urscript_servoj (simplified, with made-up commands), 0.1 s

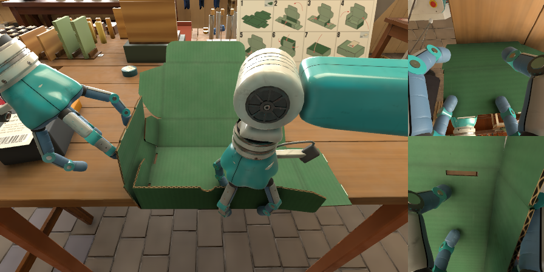R joints 47 23 -70 95 50 -87 -60, 357 -68 14, 1 0 -100, -74 68 0, 72, tips 0 -45 123, 41 0 123, 0 40 123, -39 0 122. L joints 23 35 -29 116 59 -89 -84, 386 158 118, 8 -43 -90, 72 65 -24, 78, tips 0 47 123, 46 0 123, 0 -45 123, -47 0 123. Torso joints 533. Base. Head 0 42. Camera 159 0 334, 74 0 -67, 0 -100 0
right: servoj([0.8171, 0.3930, -1.2289, 1.6659, 0.8782, -1.5229, -1.0532])
right: rq_move(110)
right: set_thumb([0.000, -0.045, 0.123])
right: set_index([0.041, 0.000, 0.123])
right: set_middle([0.000, 0.040, 0.123])
right: set_ring([-0.039, 0.000, 0.122])
left: servoj([0.4078, 0.6187, -0.5091, 2.0182, 1.0255, -1.5561, -1.4707])
left: rq_move(97)
left: set_thumb([0.000, 0.047, 0.123])
left: set_index([0.046, 0.000, 0.123])
left: set_middle([0.000, -0.045, 0.123])
left: set_ring([-0.047, 0.000, 0.123])
set_torso([0.533])
set_base([0.000, 0.000, 0.0000])
set_head([-0.0004, 0.7313])

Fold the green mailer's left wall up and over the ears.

right: servoj([0.8056, 0.3926, -1.2296, 1.6395, 0.8965, -1.5048, -1.0778])
right: rq_move(112)
right: set_thumb([0.000, -0.043, 0.123])
right: set_index([0.040, 0.000, 0.123])
right: set_ring([-0.042, 0.000, 0.123])
left: servoj([0.4214, 0.5648, -0.5131, 1.9469, 1.0931, -1.5446, -1.4730])
left: rq_move(93)
left: set_index([0.047, 0.000, 0.123])
left: set_middle([0.000, -0.047, 0.123])
left: set_ring([-0.046, 0.000, 0.123])
set_base([0.000, 0.000, 0.0002])
